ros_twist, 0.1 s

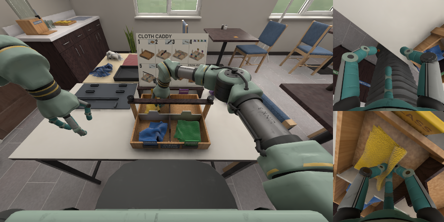R 594 50 44, 0 21 -98, 0 -98 -21, 0, tips 0 -10 148, 4 5 147, -6 5 148. L 343 321 189, 0 0 -100, 94 -34 0, 60, tips 0 38 147, 33 -19 146, -33 -19 146. Base. Head 0 48. Camera 105 2 535, 67 0 -75, 0 -100 0

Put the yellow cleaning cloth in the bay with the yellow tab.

right_twist: {linear: {x: -0.001, y: -0.008, z: -0.006}, angular: {x: 0.00, y: 0.00, z: 0.00}}
right_gripper: {position: 0.028}
right_thumb: {thumb_x: 0.000, thumb_y: 0.000, thumb_z: 0.000}
right_index: {index_x: 0.000, index_y: 0.000, index_z: 0.000}
right_middle: {middle_x: 0.000, middle_y: 0.000, middle_z: 0.000}
left_twist: {linear: {x: 0.000, y: 0.000, z: 0.000}, angular: {x: 0.00, y: 0.00, z: 0.00}}
left_gripper: {position: 0.060}
left_thumb: {thumb_x: 0.000, thumb_y: 0.000, thumb_z: 0.000}
left_index: {index_x: 0.000, index_y: 0.000, index_z: 0.000}
left_middle: {middle_x: 0.000, middle_y: 0.000, middle_z: 0.000}
cmd_vel: {linear: {x: 0.000, y: 0.000}, angular: {z: 0.00}}
head: {pan: 0.00, tilt: 0.00}
